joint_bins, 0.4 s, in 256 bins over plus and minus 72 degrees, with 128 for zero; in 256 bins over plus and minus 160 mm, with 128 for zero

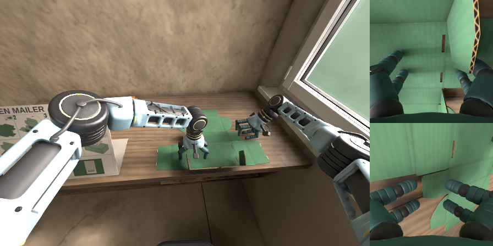R joints 71 40 -78 42 114 -81 -97, 577 -290 16, -3 55 -84, -4 83 55, 37, tips 19 -27 111, 19 27 111, -19 26 111, -19 -27 111. L joints 97 -1 -118 73 106 -64 -20, 473 -45 16, 1 -1 -100, -1 100 -1, 94, tips 18 56 130, 19 -54 131, -19 -51 132, -19 55 131. Torso joints 648. Base. Head -1 45. Camera 132 -2 551, 71 -1 -70, -2 -100 0

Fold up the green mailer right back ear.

127 128 128 134 126 131 133 85 128 128 128 128 128 128 128 128 128 128 128 128 128 128 128 128 128 128 128 216 128 128 128 128 128 128 128 128 128 128 128 128 128 128 128 128 128 128
